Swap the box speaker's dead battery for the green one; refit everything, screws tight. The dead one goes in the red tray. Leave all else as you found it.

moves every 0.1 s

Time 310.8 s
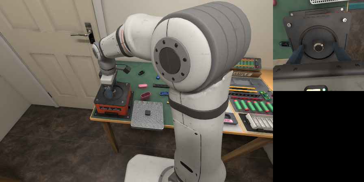C548 R470618357500600500487500401082e518523288 E508548

R508462499
R513461499
R514468499
R511477499
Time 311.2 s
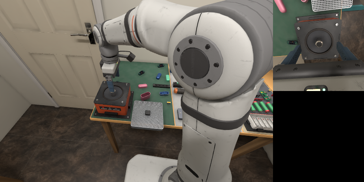C548 R474605357500600500487500401096e523520283 E508548

R507487499
hold
hold
hold
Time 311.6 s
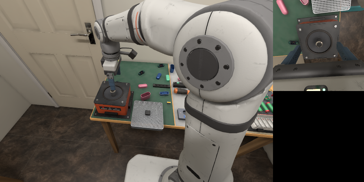C548 R476602356500600500487500401096e525520281 E508548

R508501502500500500460
R518502504500500500460
R531504506500500500460
R540505508
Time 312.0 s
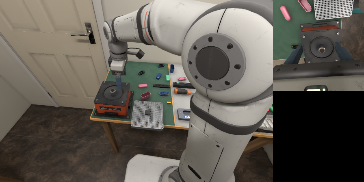C548 R485603358500600500487500401081e527519280 E508548

R548506510500500500460
R551506511500500500466
R552506511
R552506510
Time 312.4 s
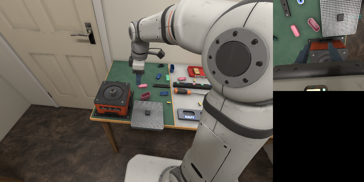C548 R506606362499600500487500401045e533518279 E508548

R553506510
R553506511
R552507511
R552507510
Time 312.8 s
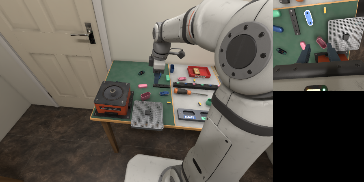C548 R528609366499600500487500401043e537518279 E508548

R552506510
R552506511
R552507512
R552507511
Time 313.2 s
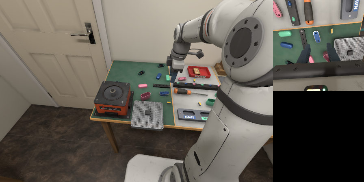C548 R550611370499600500487500401043e542519284 E508548

R552508511
R549513510
R539524508
R526533505
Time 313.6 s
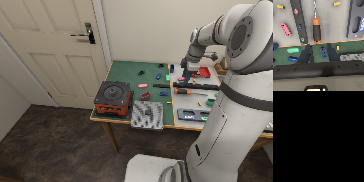C548 R568619374499600500487500401043e547521291 E508548

R512531502
R504523501
R500512500
hold
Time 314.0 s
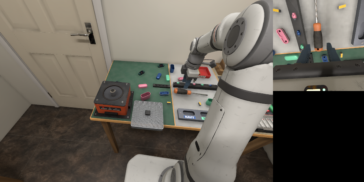C548 R570627374500600500487500401043e550524296 E508548

hold
hold
hold
R498507501501501500500
R496515501
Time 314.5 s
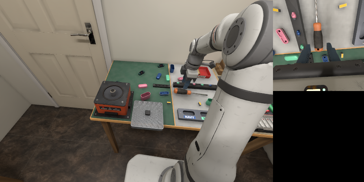C548 R569629374500600501487501401043e550524296 E508548

R493523502500502500500
R493527503
R495527502500501500500
R497523501500501500500
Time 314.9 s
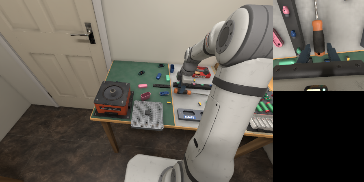C548 R567640375500600500485500401043e550526301 E508548

R499519500
R500515500
R500509500
R500503500
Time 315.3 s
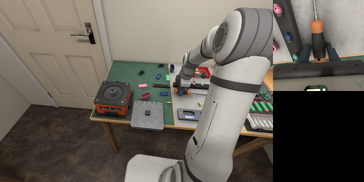C548 R567645375500600500484500401043e551528305 E508548

hold
R500500499500500500497
hold
hold
R500499500500500500497
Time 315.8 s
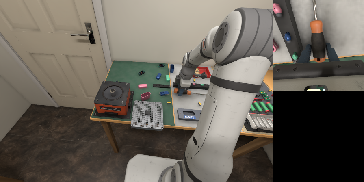C548 R567645375500600500484500401040e551528305 E508548

hold
R500500500500500500497
R500500500
R500500500500500500497
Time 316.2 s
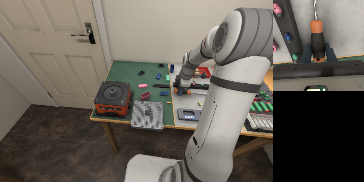C548 R567645375500600500484500401033e551528305 E508548

hold
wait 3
R500491500
R500480500
R499465501
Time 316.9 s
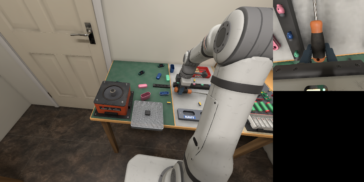C548 R567641375500600500484500401033e550527303 E508548

R495455502500501500500
R483453506501507503500
R470458511501514506500
R459470517502520509500
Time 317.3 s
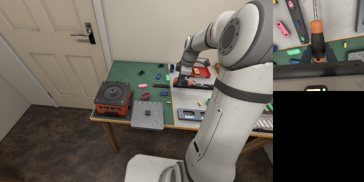C548 R560623378496600502475501403033e547523296 E508548

R451479520503523510500
R447484521505524511500
R447485522506525510500
R448486522507525510500
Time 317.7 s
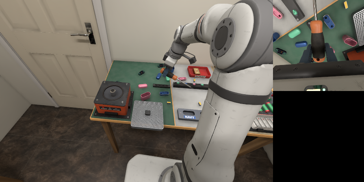C548 R542616385485598510448500415033e543523294 E508548

R448485523508525509500
R448485524508525508500
R448485524509525508500
R449485524510525507500
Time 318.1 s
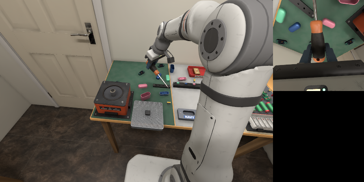C548 R518610397480594529418500443033e537522293 E508548

R450484523510525506500
R450484523511524505500
R450485523511524504500
R451485523511525503500
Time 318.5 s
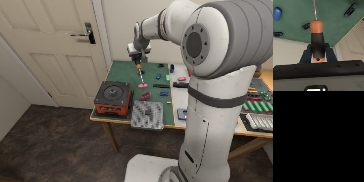C548 R498603407488587548403501475033e529523294 E508548

R452485522511525503500
R455489518511524502500
R461493511510521501500
R474504496506513500500
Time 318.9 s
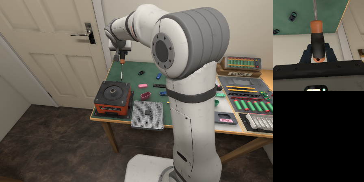C548 R481599414503579561400500505033e518527299 E508548

R488512481500505501500
R497504470490501502500
R497491466482500502500
R496484464478500502500
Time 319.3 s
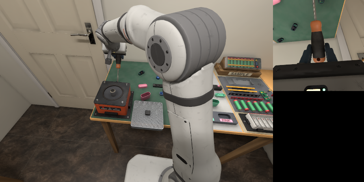C548 R475600404507584553401500513033e517526296 E508548

R496483463477500503500
R496485462476500503497
R495488463476500503500
R496491467479499502500
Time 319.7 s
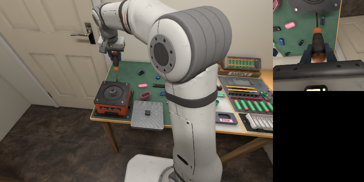C548 R474594391504596528401500513032e518526295 E508548

R497494472483499502500
R498497476485500502500
R498498480488500502500
R499499488492500501500
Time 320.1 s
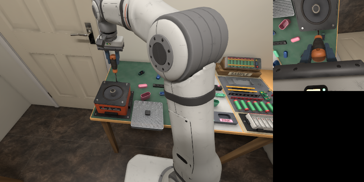C548 R472592380500600505401500512032e518526296 E508548

hold
hold
hold
R500499500499500500490
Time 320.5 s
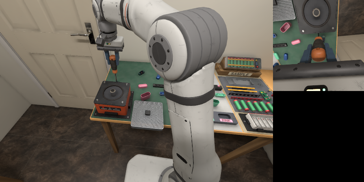C548 R472592378500600501401500512031e518526297 E508548

R500499500499500500490
R500500499499500500490
R500500499
hold
hold
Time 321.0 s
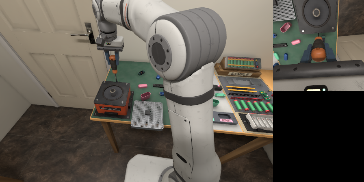C548 R472592378500600500401500512031e517526297 E508548

hold
hold
R500493502
R500486505499496500500
R500475505500478500500
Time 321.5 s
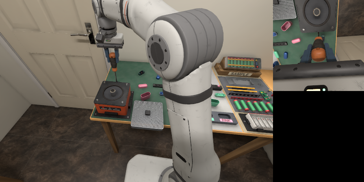C548 R472588379500600499400500507031e517527298 E508548

R500468502500457500500
R499470499500446500500
R498479499500444500500
R495489498500444500500
